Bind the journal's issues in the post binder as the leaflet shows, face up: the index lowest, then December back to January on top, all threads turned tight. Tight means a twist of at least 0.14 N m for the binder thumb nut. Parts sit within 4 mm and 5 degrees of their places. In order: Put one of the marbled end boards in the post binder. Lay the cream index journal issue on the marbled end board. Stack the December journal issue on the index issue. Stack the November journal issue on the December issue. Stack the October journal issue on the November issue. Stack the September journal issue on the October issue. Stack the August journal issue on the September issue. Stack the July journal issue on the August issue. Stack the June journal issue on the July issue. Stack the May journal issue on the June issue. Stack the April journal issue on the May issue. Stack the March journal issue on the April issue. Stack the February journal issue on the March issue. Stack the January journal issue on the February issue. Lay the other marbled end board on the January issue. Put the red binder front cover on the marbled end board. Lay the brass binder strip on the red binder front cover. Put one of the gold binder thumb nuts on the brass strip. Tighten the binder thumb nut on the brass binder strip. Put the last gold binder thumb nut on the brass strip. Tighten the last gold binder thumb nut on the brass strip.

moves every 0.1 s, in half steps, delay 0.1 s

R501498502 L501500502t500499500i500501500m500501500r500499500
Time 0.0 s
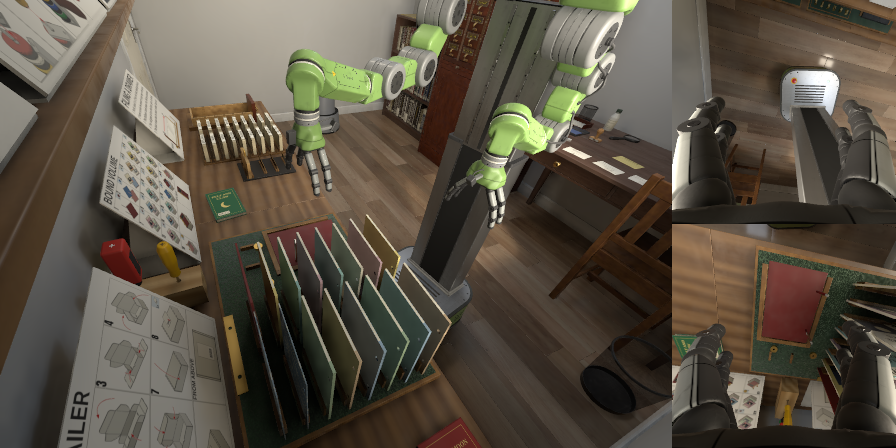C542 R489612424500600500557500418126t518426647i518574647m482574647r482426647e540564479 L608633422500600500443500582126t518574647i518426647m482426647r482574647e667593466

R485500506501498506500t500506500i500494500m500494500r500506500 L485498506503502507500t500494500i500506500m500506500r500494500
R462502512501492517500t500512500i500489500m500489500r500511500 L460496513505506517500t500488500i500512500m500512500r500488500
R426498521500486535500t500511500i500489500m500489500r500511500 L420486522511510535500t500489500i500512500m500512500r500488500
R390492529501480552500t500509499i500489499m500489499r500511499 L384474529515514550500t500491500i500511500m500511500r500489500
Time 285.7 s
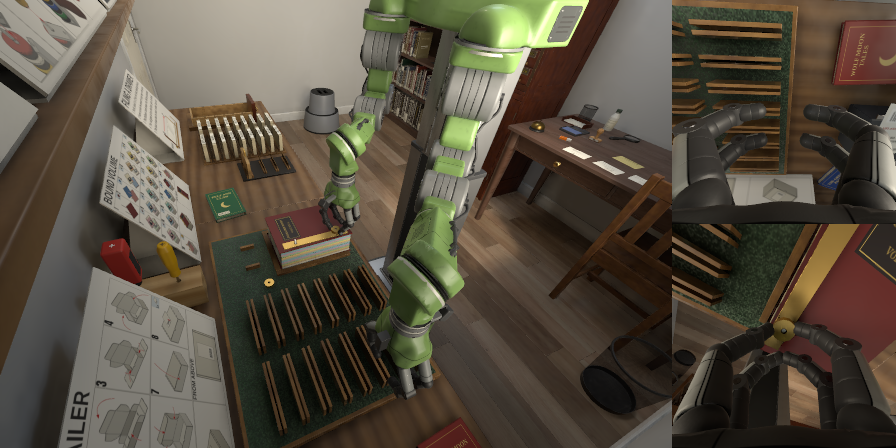C542 R512646413500600501422499563018t519483646i518517646m482504642r482493643e533592487 L534639310501600499540499408036t518527631i518474631m482474630r482526631e562593381

Rt500508497i499486495m500499499r500502499
Ri499487495
Rt500507497i499490496m500498499r500502499
Rt500503499i500496499m500499500r500501500
Rt500499500i500501500r500500501
Ri500501500m500501500r500499500
Rt500498500i500502500m500501500r500498500
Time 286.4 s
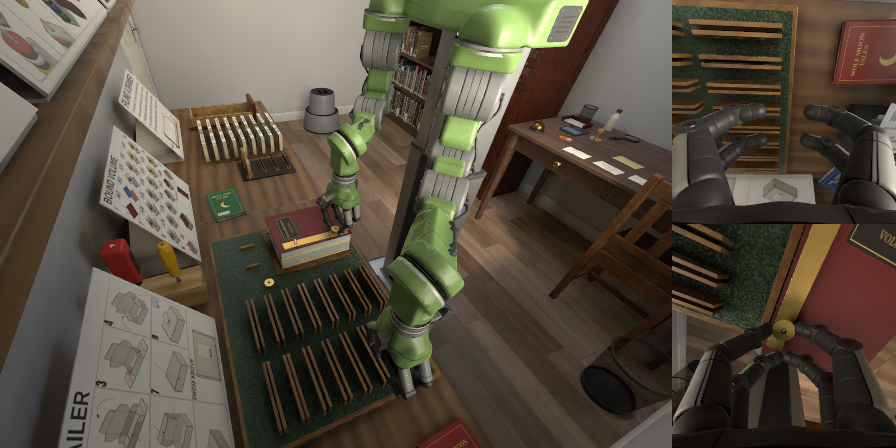C542 R512646413500600500427500568024t518480647i518520647m482506643r482491644e533592487 L534639310501600499540499408036t518527631i518474631m482474630r482526631e562593381

Rt500498500i500502500m500502500
Rt500495500i500505500m500508501r500492501
Rt500495500m500514502r500488502
Rt500497500m500514503r500488502
Rm500511503r500491502
R502500504500496500500e498508496
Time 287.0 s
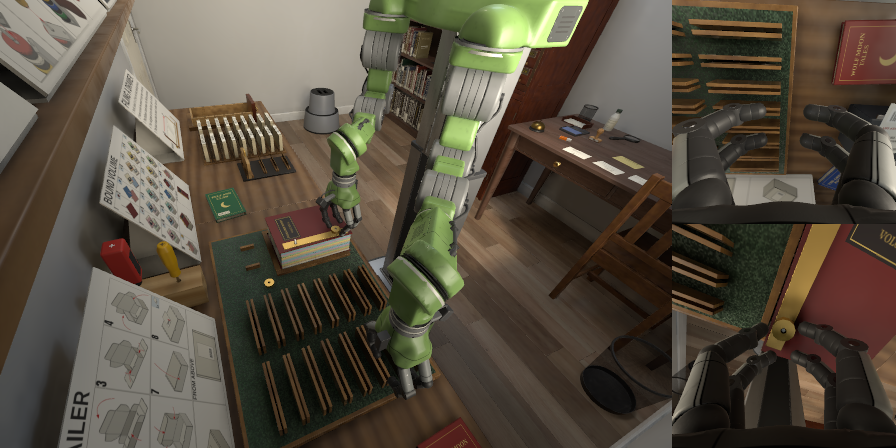C542 R512646413500600500427500568033t518475647i518524647m482517645r482481645e533592487 L534639310501600499540499408036t518527631i518474631m482474630r482526631e562593381

R498500505500472500500m500504501
R494498507500444500500m500502500
R488496507499414498500r500499500
R486500508500394500500
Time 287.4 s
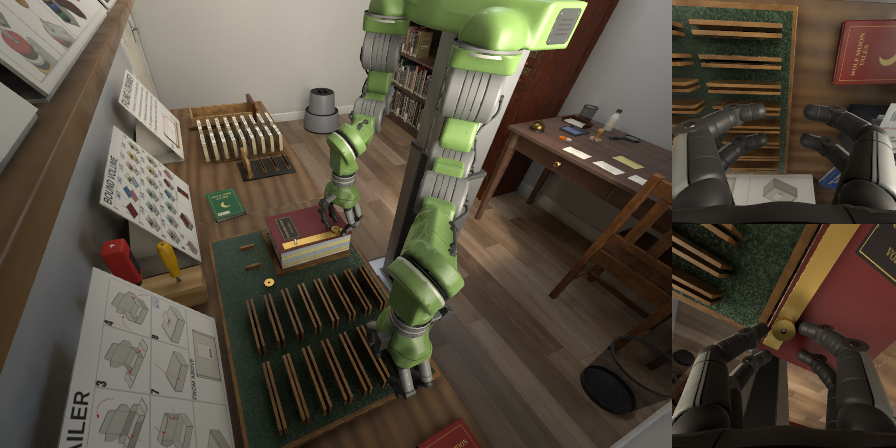C542 R511646413500600500415500553033t518475647i518525647m482524647r482476647e533594487 L534639310501600499540499408036t518527631i518474631m482474630r482526631e562594381

R483500505500386500500
R483500501500386500500
R483498496500384500500
R486498493500384500500
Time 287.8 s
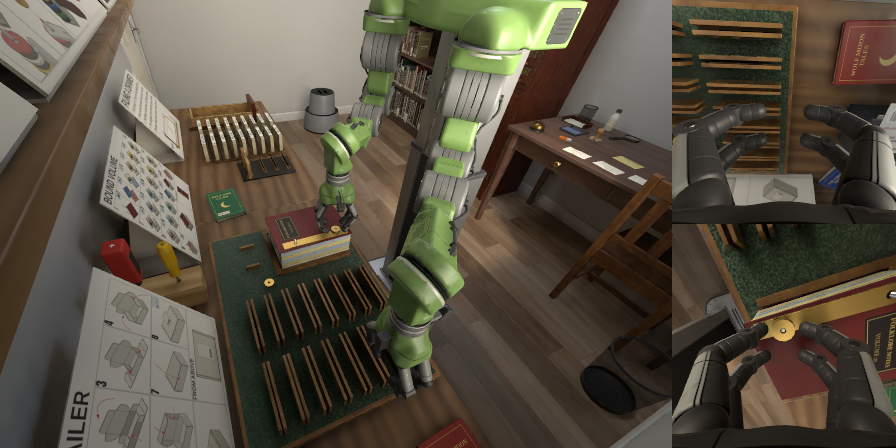C542 R508646414500600500403500476033t518475647i518525647m482524647r482476647e532598486 L534639311501600499540499408036t518527631i518474631m482474630r482526631e562594381

R490498491500384500500
R492500491500384500500
R494498487498384501500
R496498486498384501500
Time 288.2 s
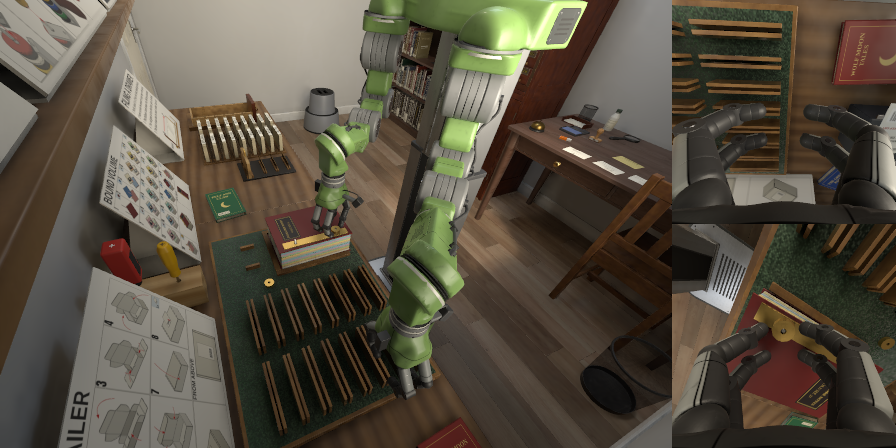C542 R505646412500600501453501412033t518475647i518525647m482524647r482476647e530601483 L534639310501600499540499408036t518527631i518474631m482474630r482526631e562594381

R500498485500384500500
R504500485500384500500
R510500487500386500500
R512498488500386500500e501500488
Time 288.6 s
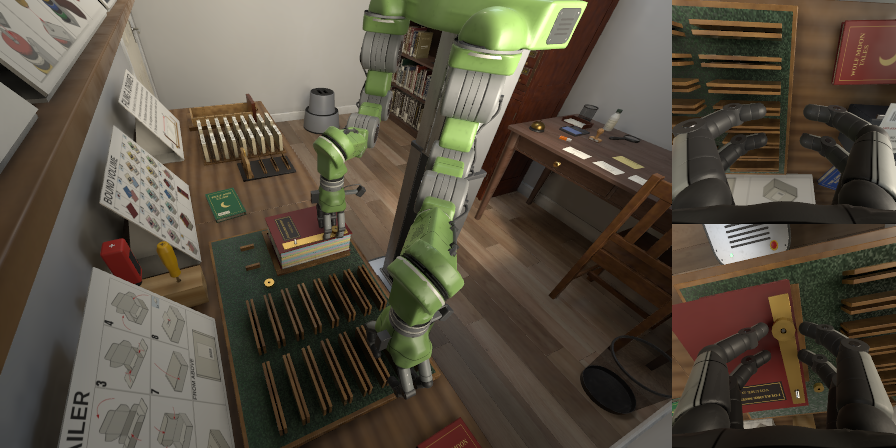C542 R505646408500600500535500406033t518475647i518525647m482524647r482476647e529604479 L534639310501600499540499408036t518527631i518474631m482474630r482526631e562594381

R514498492500384500500e503496492
R517498495500384500500e505498496
R519500498498384501500e505502498
R517498499498384501500e506500499
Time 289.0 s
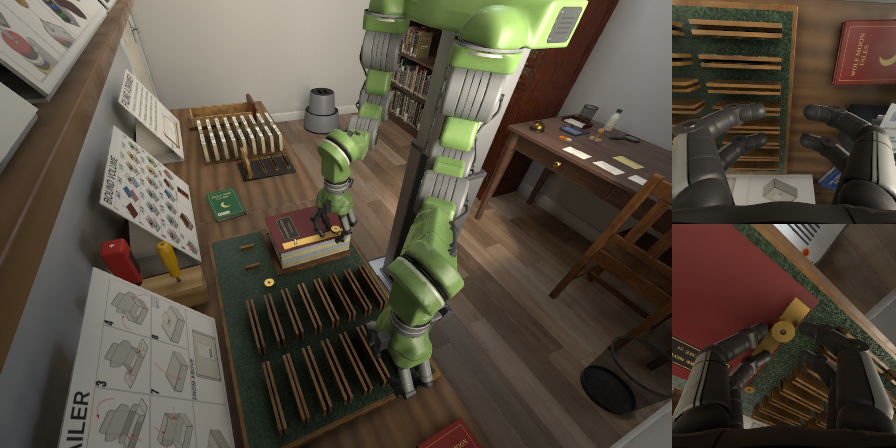C542 R508646406500600501593500463033t518475647i518525647m482524647r482476647e530604477 L534639310501600499540499408036t518527631i518474631m482474630r482526631e562594381

R517498504500384500500e505502502
R518498507500384500500e506502504
R516500512500384500500e506502508
R514500516500388500500e504502509
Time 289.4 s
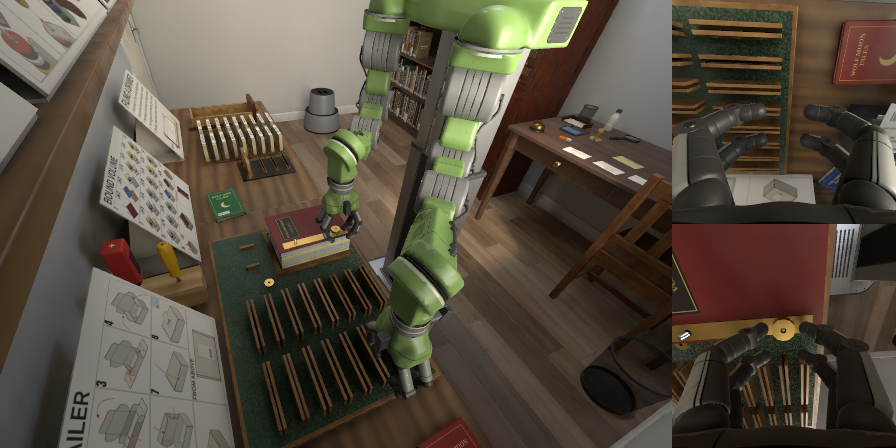C542 R511646406500600500590500544033t518475647i518525647m482524647r482476647e531604477 L534639310501600499540499408036t518527631i518474631m482474630r482526631e562593381

R511498515500402500500e503502507
R507498512500424500500e502498505
R503498507500456500500e501496502
Re500498500
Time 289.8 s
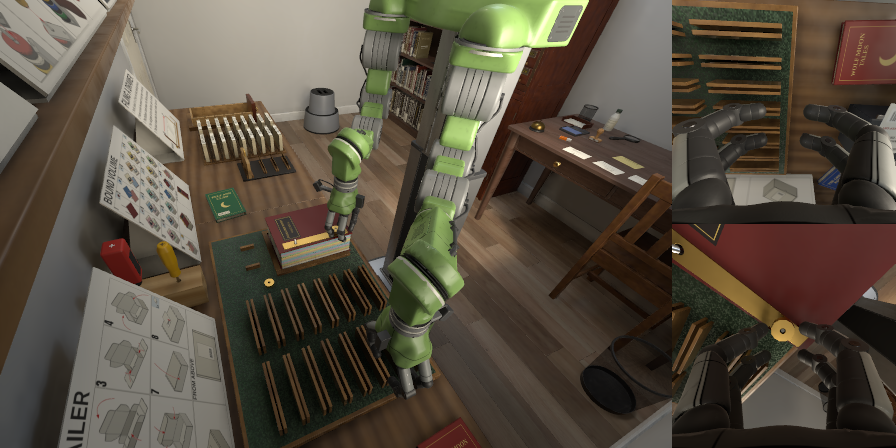C542 R513646408500600500540500592033t518475647i518525647m482524647r482476647e532605480 L534639310501600499540499408036t518527631i518474631m482474630r482526631e562593381

R502500504
hold
Rt500503500i500497500m500497500r500503500
Rt500509500i500491500m500492500r500508500
Rt500504500i500497500m500497500r500503500
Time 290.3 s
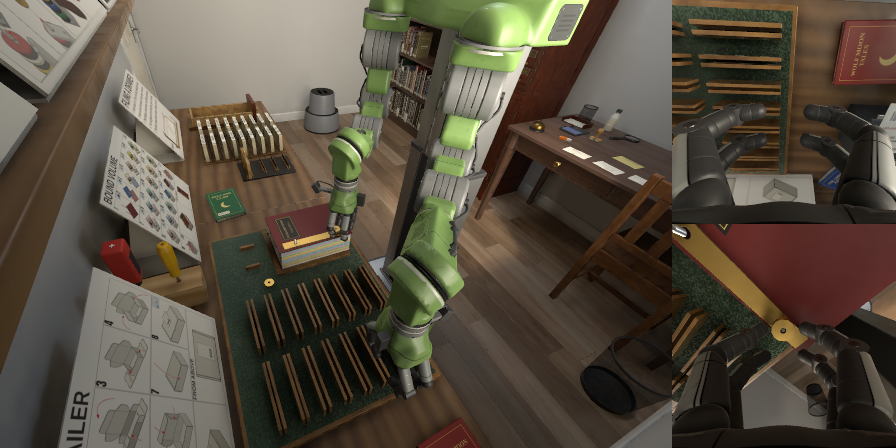C542 R513646408500600500533500594033t518476647i518524647m482524647r482476647e532604480 L534639310501600499540499408036t518527631i518474631m482474630r482526631e562593381

Rt500508498i500488497m500489497r500511497
Rt500515494i500479491m500479491r500521491
Rt500515493i500478490m500479491r500521491
R501498502500504500500t500516494i500479491m500485494r500515494
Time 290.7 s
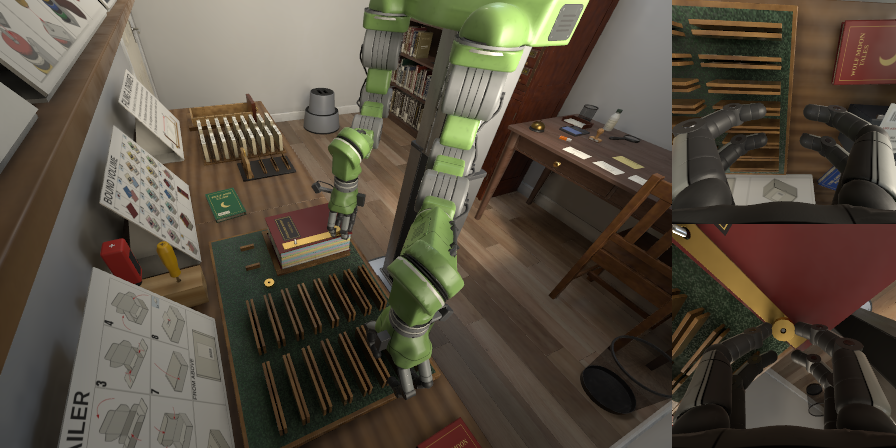C542 R513646408500600500534500594020t518482646i518517646m482508642r482492642e532604480 L534639310501600499540499408036t518527631i518474631m482474630r482526631e562593381

R499498498500526500500t500516494i500479492
R498496495500554500500t500517493i500476490m500489495r500511495
R492498492500584500500t500518493m500488495r500512495
R490498493498602501500i500475488m500488494r500512494
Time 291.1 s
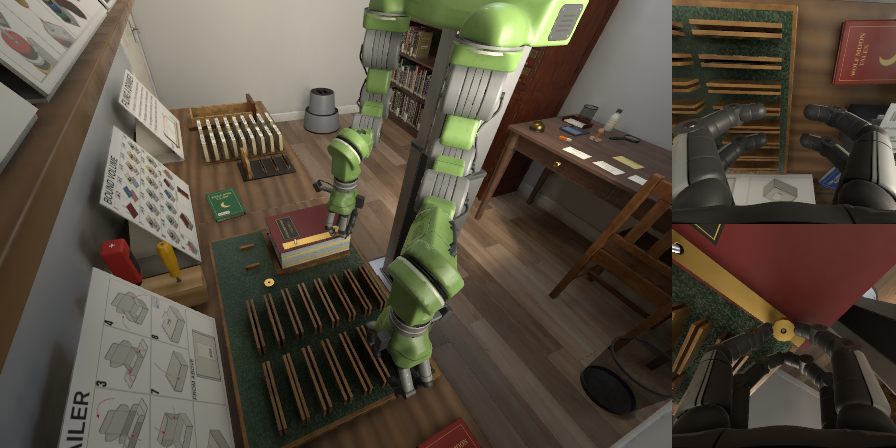C542 R513646407500600500551500586019t518482646i518517646m482506642r482494642e532603479 L534639310501600499540499408036t518527631i518474631m482474630r482526631e562593381

R487498495498610501500t500519492i500473487m500486493r500514493
R485498496500610500500t500522490i500470485m500483491r500517491
R485498500500612500500t500524488i500467482m500480488r500520488
R484498503500612500500t500526487i500465481m500478487r500522487
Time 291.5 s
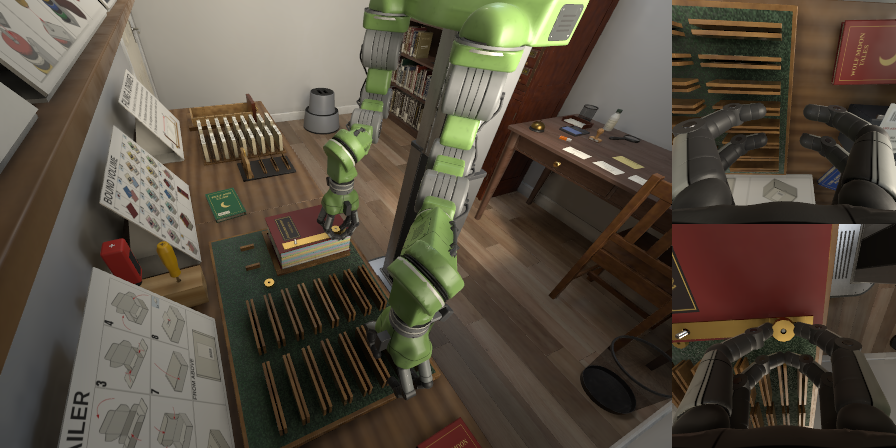C542 R510646405500600500596500527018t518483646i518517646m482505642r482495642e531598478 L534639310501600499540499408036t518527631i518474631m482474630r482526631e562593381

R485498506500612500500t500525487
R487498510500612500500
R488498512500612500500e495492504
R489498516500610500500e496502506
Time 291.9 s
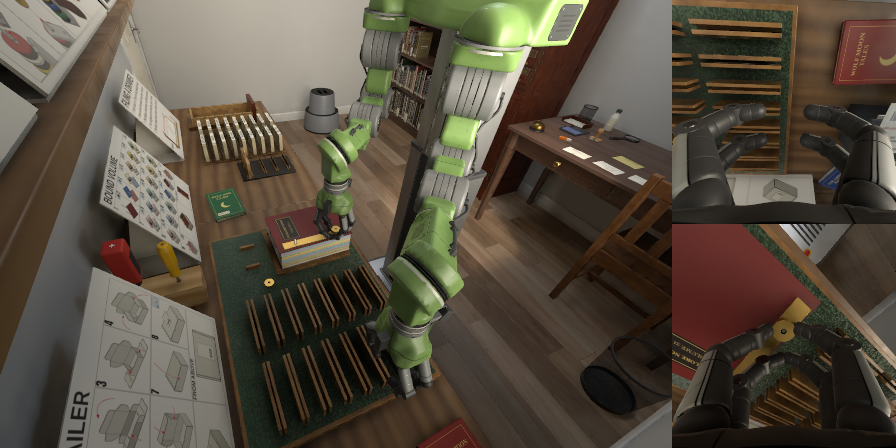C542 R507646406500600500586500449018t518483646i518517646m482505642r482495642e530594479 L534639310501600499540499408036t518527631i518474631m482474630r482526631e562593381

R493498518500610500500e499508507
R495498519500612500500e500506509
R498498521500612500500e500508509
R502498519500612500500e501512508 Le499498498
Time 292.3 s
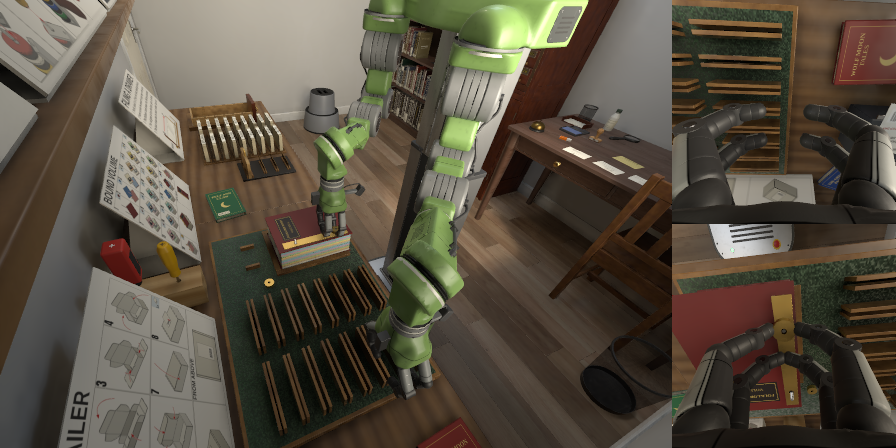C542 R505646409500600500512500401018t518483646i518517646m482505642r482495642e530595482 L534639310501600499540499408036t518527631i518474631m482474630r482526631e562593381

R506498519500612500500e502508510
R508498518500612500500
R512498517500612500500
R513498514500608500500
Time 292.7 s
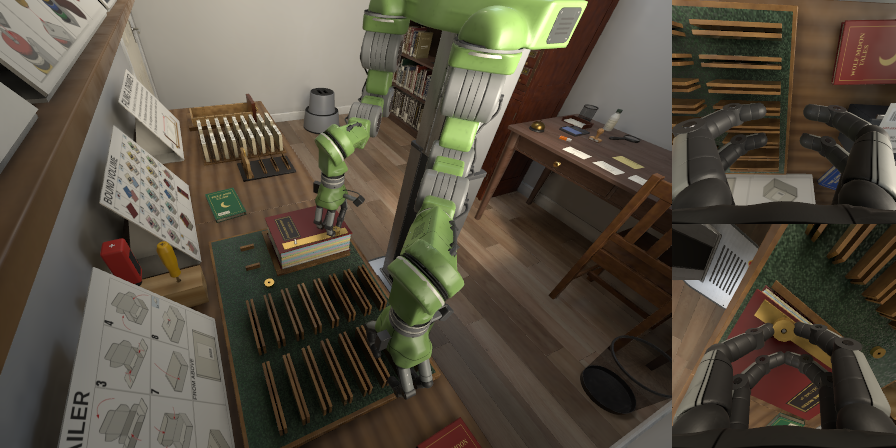C542 R505646412500600500445500417018t518483646i518517646m482505642r482495642e531596485 L534639310501600499540499408036t518527631i518474631m482474630r482526631e562593381

R514498511500594500500
R512498508500576500500
R509498505500558500500
R509498505499546498500
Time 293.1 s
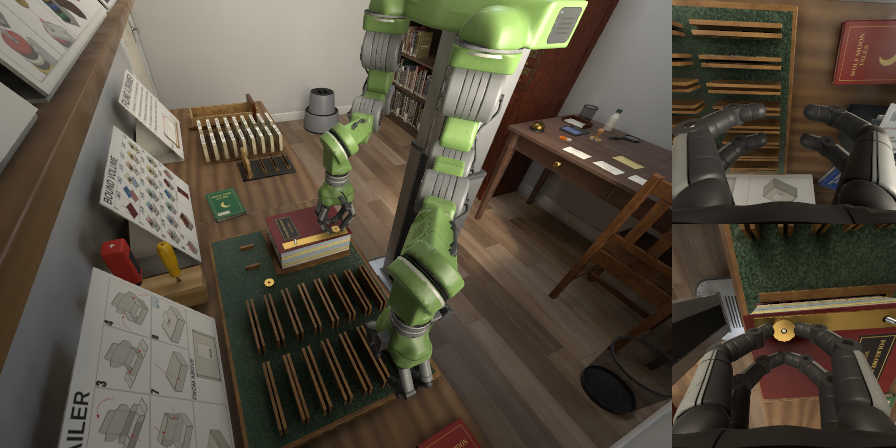C542 R508646414499600500405499470018t518483646i518517646m482505642r482495642e532593487 L534639310501600499540499408036t518527631i518474631m482474630r482526631e562593381

R508498503499542498500
R508498503500540500500
R508498503500540500500
R508498503500542500500
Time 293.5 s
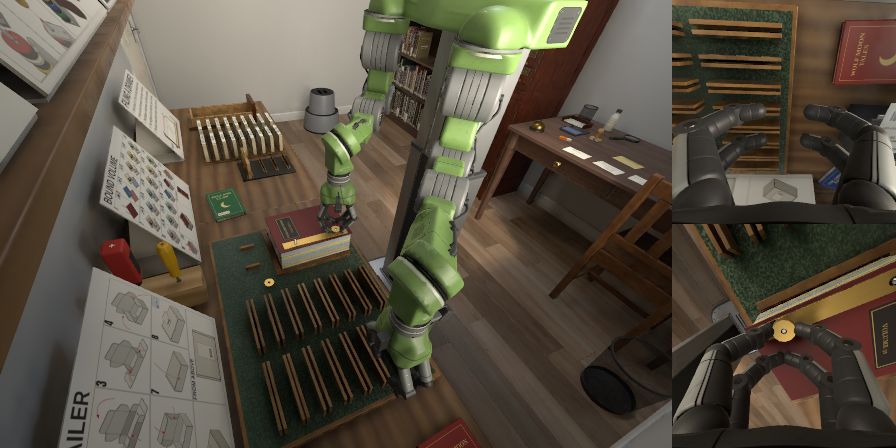C542 R509646414500600500400500502018t518483646i518517646m482505642r482495642e533593487 L534639310501600499540499408036t518527631i518474631m482474630r482526631e562593381

R508498503500542500500
R507498501500542500500
R507498501500542500500
R507498501500540500500
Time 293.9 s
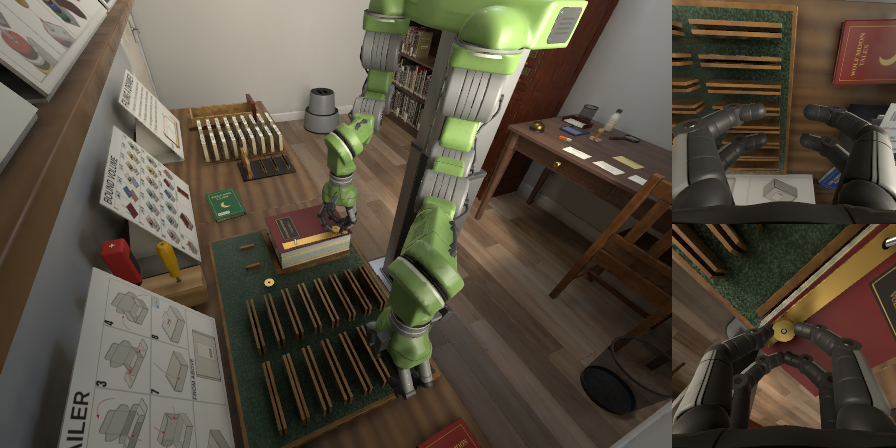C542 R510646414500600500405500531018t517483646i518518646m482505642r482495642e533593487 L534639310501600499540499408036t518527631i518474631m482474630r482526631e562593381

R505498502500526500500t502525488i499464480
Re499542494
Ri499464480
Ri499464480e498542496
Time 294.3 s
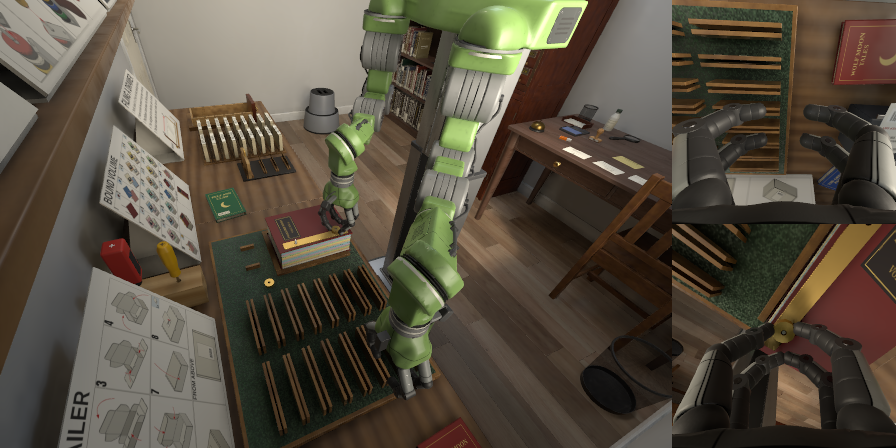C542 R511646413500600500412500548017t519484646i518517646m482505642r482495642e533593487 L533639310501600499540499408036t518527631i518474631m482474630r482526631e562593381

Rt499523489i499464480
hold
R503498507500502500500
R505498507500510500500e499512498 Le498498496
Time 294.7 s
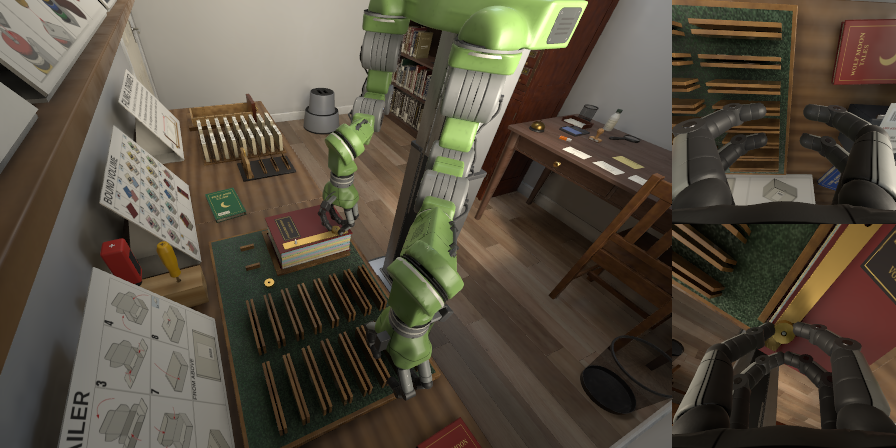C542 R511646413500600500412500548017t519484646i518517646m482505642r482495642e533593487 L534639310501600499540499408036t518527631i518474631m482474630r482526631e562593381

R505498507500518500500
R507498506500522500500
R508498508500522500500
R508498508500516500500
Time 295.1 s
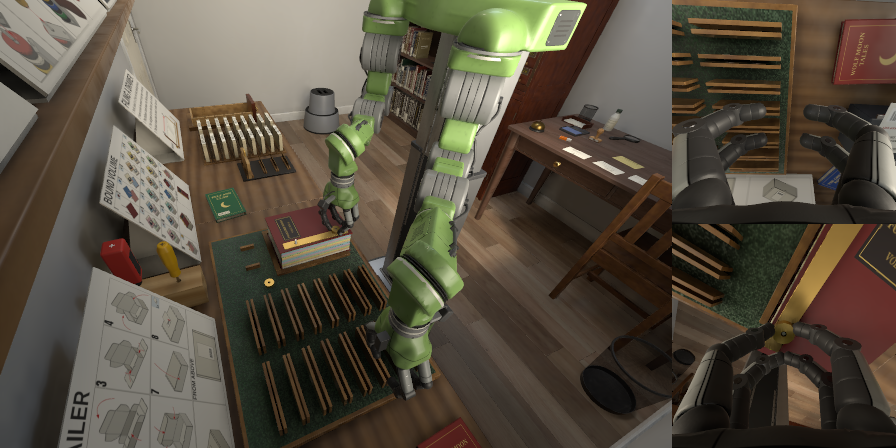C542 R511646413500600500420500559017t518484646i518517646m482505642r482495642e533594487 L533639310501600499540499408036t518527631i518474631m482474630r482526631e562593381

R505500507
hold
hold
R501498502500500500500
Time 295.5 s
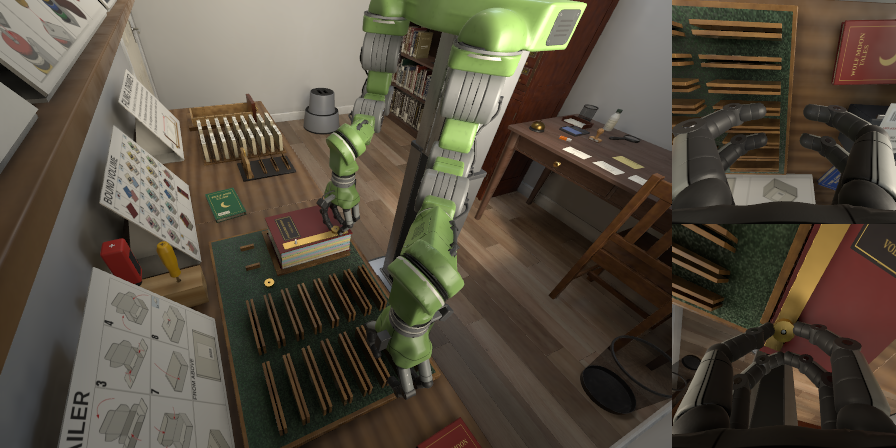C542 R512646413500600500423500564018t519483646i518517646m482505642r482495642e533594487 L534639310501600499540499408036t518527631i518474631m482474630r482526631e562593381

hold
R502498504
hold
R501498502500500500500
hold
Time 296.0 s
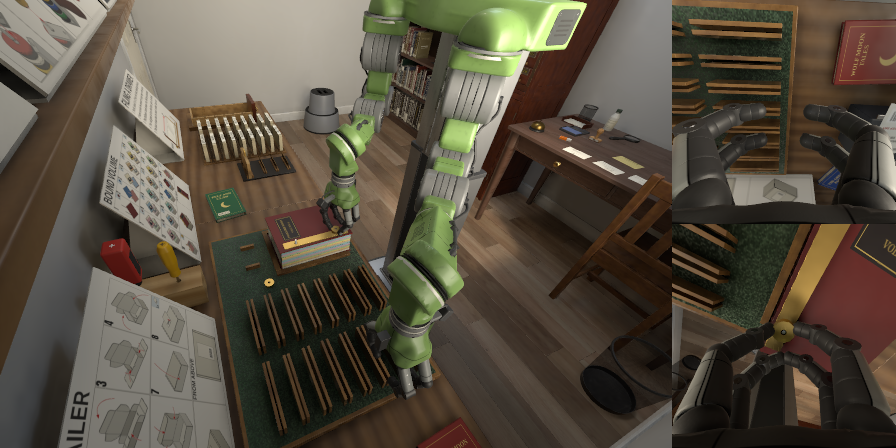C542 R512646413500600500423500564018t518483646i518517646m482505642r482495642e533594486 L534639310501600499540499408036t518527631i518474631m482474630r482526631e562593381

Rm500479487r500521487
Rm500480487r500520487
Rt500523489i500466481m500481488r500519488
Rt500511496i500482493m500492495r500508495
Rt500499500i500499500m500503500r500497500
Ri500501500m500504500r500496500
Rt500499500i500501500m500505501r500495501
Rt500499500i500501500
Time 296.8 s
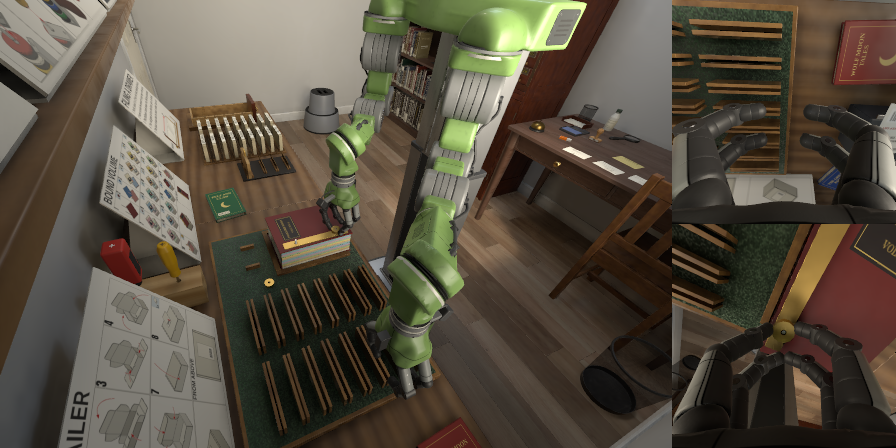C542 R512646413500600500423500564021t518481646i518519647m482507642r482493642e533594486 L534639311501600499540499408036t518527631i518474631m482474630r482526631e562593381

R502500504t500497500i500502500m500504501r500496501
Rt500491500i500508500m500513503r500487503
Rt500493500m500514503r500486503
Rt500496500i500505500m500513503r500487503
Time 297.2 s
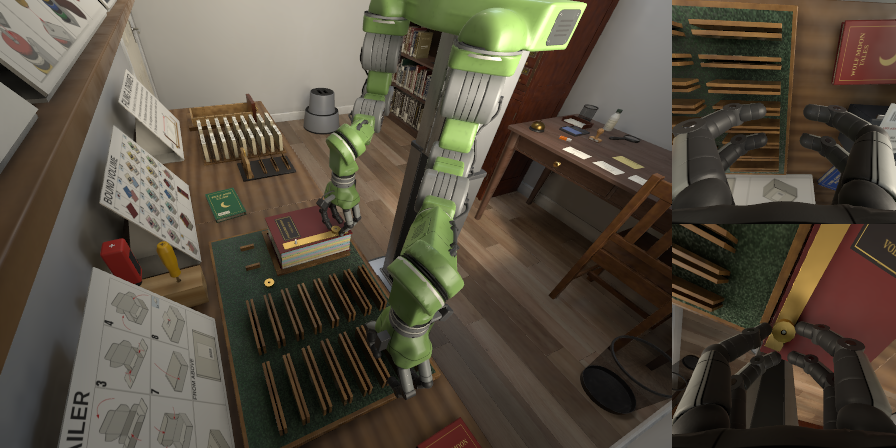C542 R512646413500600500423500564028t518478647i518522647m482513643r482487643e533594486 L534639310501600499540499408036t518527631i518474631m482474630r482526631e562593381

Ri500501500
Rm500504501r500496501
Rr500498501
hold
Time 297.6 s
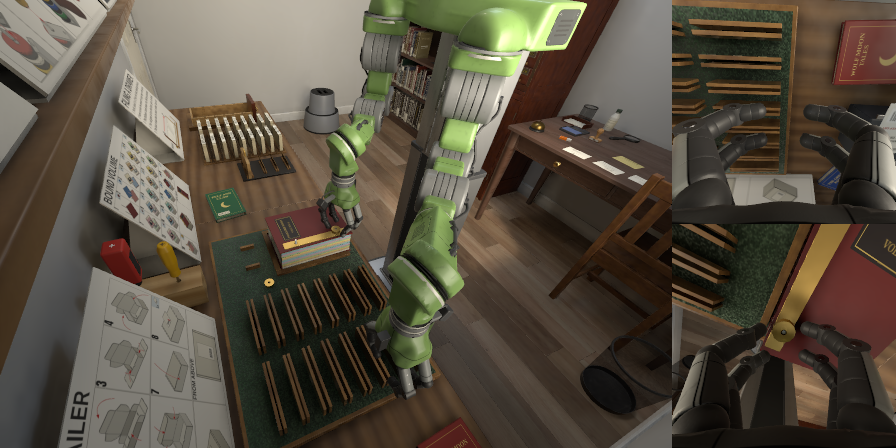C542 R512646413500600500423500564037t518474647i518526647m482526646r482474646e533594486 L534639310501600499540499408036t518527631i518474631m482474630r482526631e562593381

hold
R498494505500478500500r500501500e499512498 Le499498498
R497488508500462500500r500501500
R499480507500470500500
R499472503500486500500
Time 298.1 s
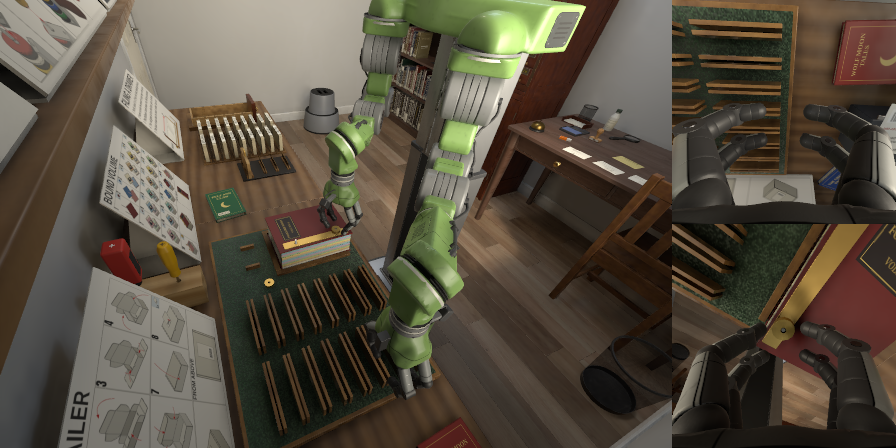C542 R511644414500600500413500549037t518474647i518526647m482526646r482474647e533595486 L534639310501600499540499408036t518527631i518474631m482474630r482526631e562593381

R490470493500488500500
R478474484503476501500
R460486469509450500500
R447494458514426502500
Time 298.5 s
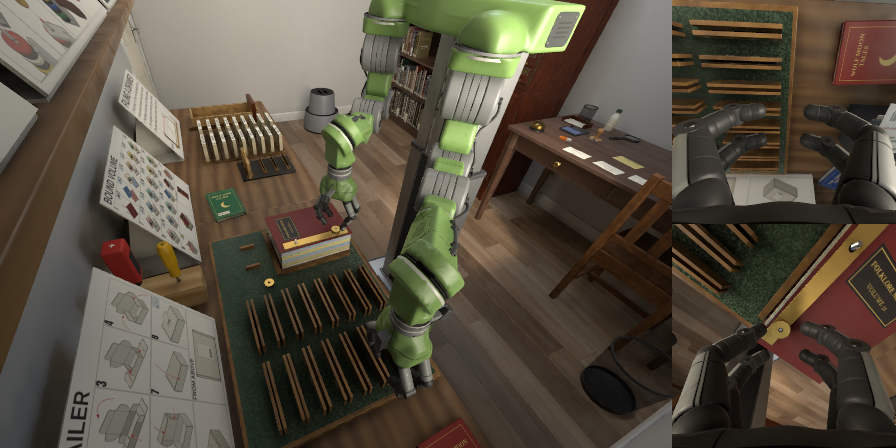C542 R508639411500600502407499536037t518474647i518526647m482526646r482474647e531593483 L534639311501600499540499408036t518527631i518474631m482474630r482526631e562593381

R440498452514410502500
R437498451514402502500
R437498451514400502500
R438498453512400503500
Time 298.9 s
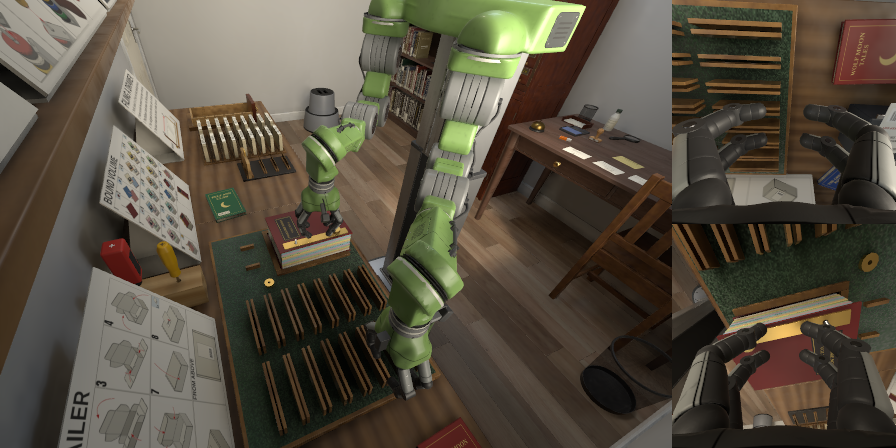C542 R495639401494599512404498472037t518474647i518526647m482526646r482474647e525590467 L533639310501600499540499408036t518527631i518474631m482474630r482526631e562593381

R438498453509400505500
R436498454504400505500
R436500454502400504500
R436500454499400503500
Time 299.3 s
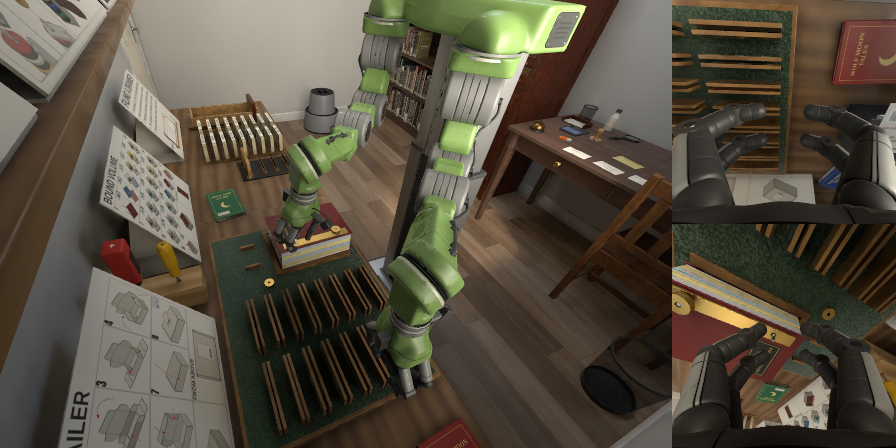C542 R481639390484598511447501415037t518474647i518526647m482526646r482474647e519591455 L534639310501600499540499408036t518527631i518474631m482474630r482526631e562593381

R435498452498398501500
R436502454496400502500
R443524460496414502500
R452550466496430502500
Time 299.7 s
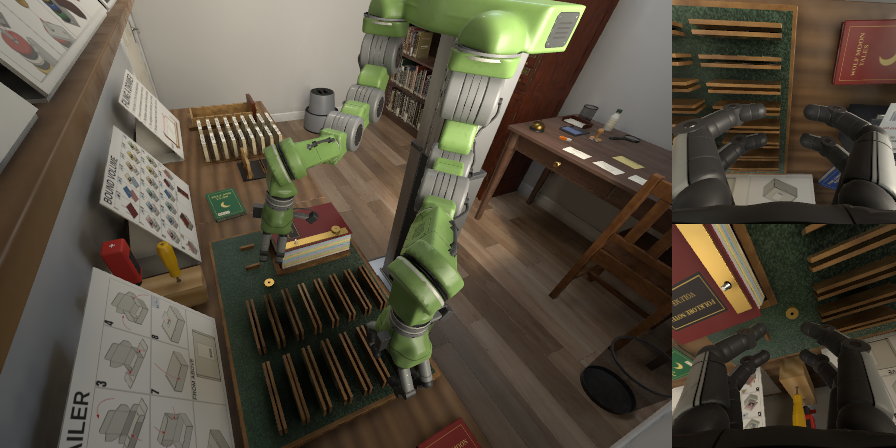C542 R466641379481598497521501402037t518474647i518526647m482526646r482474647e511591450 L534639310501600499540499408036t518527631i518474631m482474630r482526631e562593381

R469572479498458501500
R485584491
R497574499
R501552502
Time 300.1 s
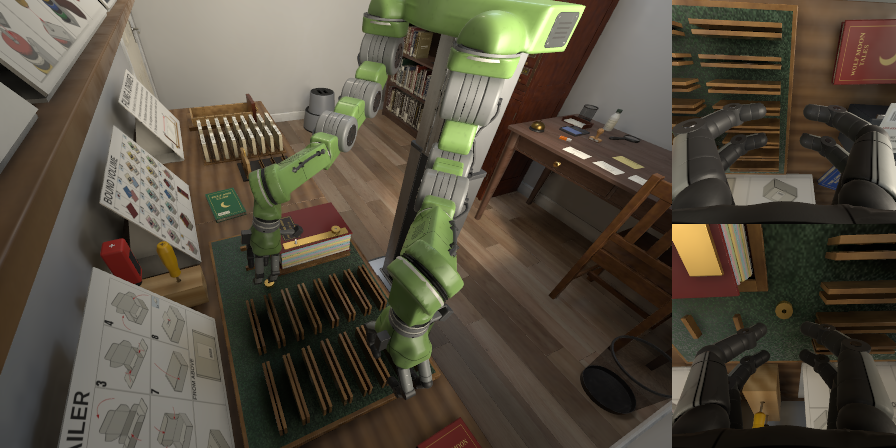C542 R461655375483598494539501408037t518474647i518526647m482526646r482474647e508591449 L534639310501600499540499408036t518527631i518474631m482474630r482526631e562593381

R501526502
hold
hold
R502498505498500501500
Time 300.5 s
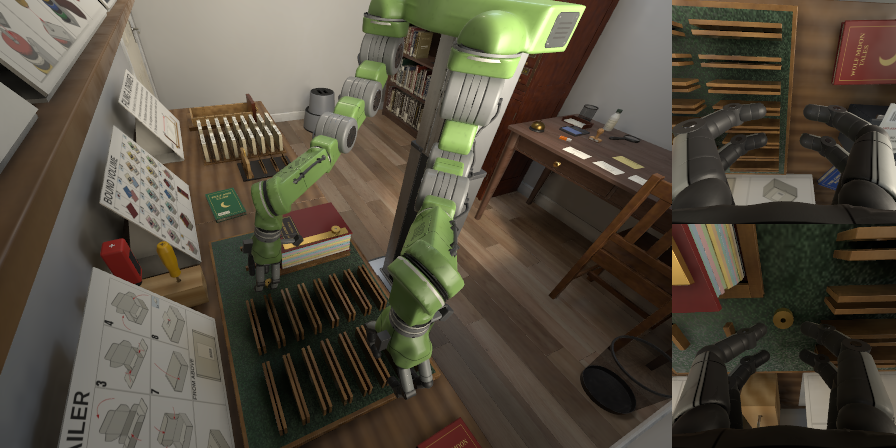C542 R461660375482598493539501408037t518474647i518526647m482526646r482474647e508592449 L534639310501600499540499408036t518527631i518474631m482474630r482526631e562593381

hold
hold
hold
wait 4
R502508504e498476496
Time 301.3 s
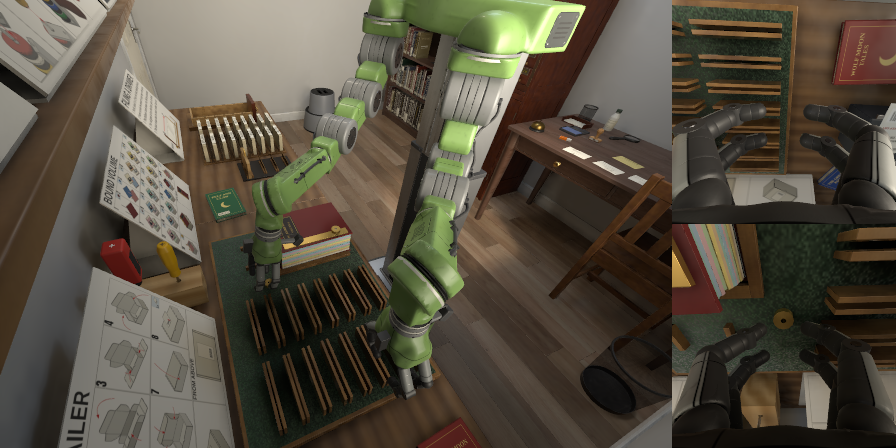C542 R461660375482598492539500408037t518474647i518526647m482526646r482474647e508593449 L534639310501600499540499408036t518527631i518474631m482474630r482526631e562593381

R502520504e498474495
R502524504e498482495
R502524505
R501508502
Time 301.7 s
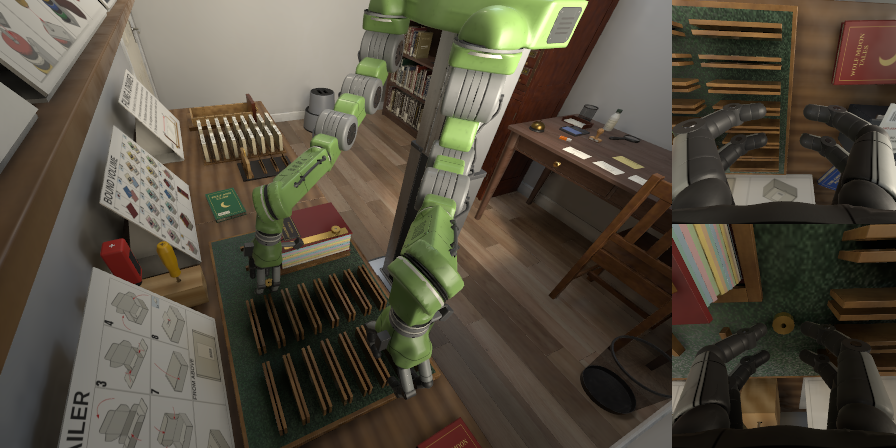C542 R461664375482598493539500408037t518474647i518526647m482526646r482474647e507590448 L534639310501600499540499408036t518527631i518474631m482474630r482526631e562592381

hold
hold
Rt500503500i500497500m500498500r500503500
Rt500508500i500491500m500492500r500508500
Rt500512500i500488500m500489500r500512500
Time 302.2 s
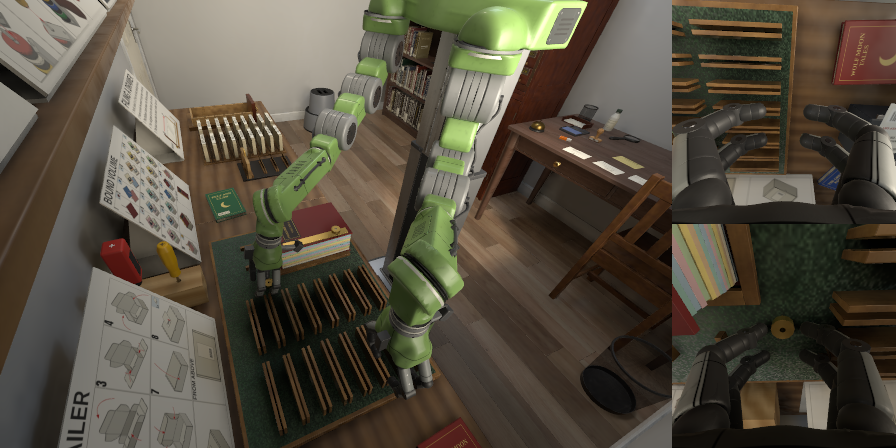C542 R461665375482598492539500408034t518475647i518526647m482526646r482475647e507589448 L534639310501600499540499408036t518527631i518474631m482474630r482526631e562592381

Rt500505500i500495500m500495500r500504500
Rt500507497i500489496m500491497r500510496
Rt500515493i500476489m500480491r500521490
Rt500524488i500464481m500469483r500532482
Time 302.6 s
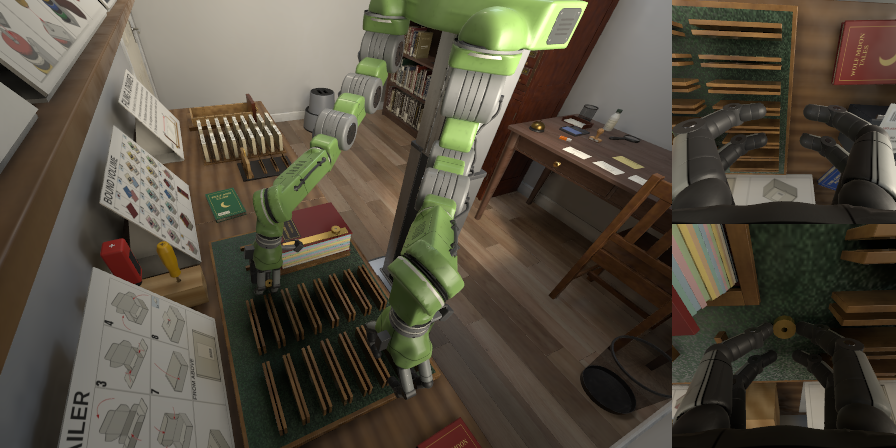C542 R461665375482598492539500408022t518482646i518520647m482516645r482486645e507589448 L534639310501600499540499408036t518527631i518474631m482474630r482526631e562592381

Rt500524488i500465481r500526485
Rt500522490i500470485m500482491r500518491
Rt500509497i500488496m500486495r500513495
Rt500510496i500486494m500484493r500515493
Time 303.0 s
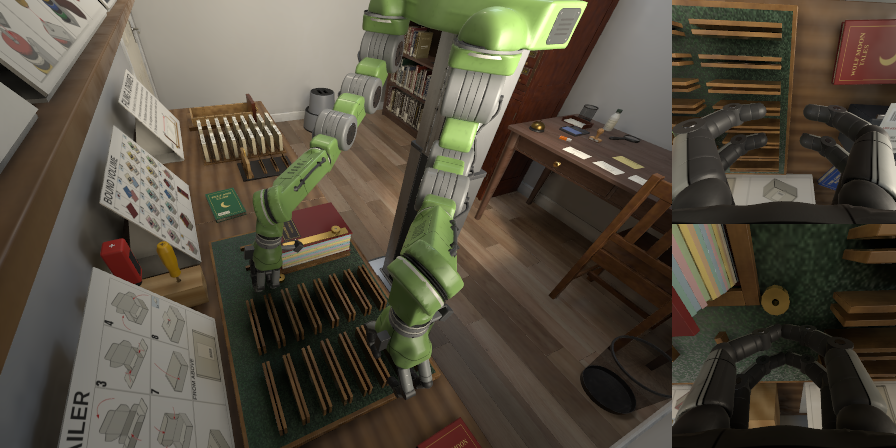C542 R461665375482598492539500408000t518493642i518504641m482506642r482496641e507589448 L534639310501600499540499408036t518527631i518474631m482474630r482526631e562592381

Rt500493504i500508505m500506504r500493504
Ri500510505m500508504r500490505
R502498505t500494503m500507504r500491504
hold
hold
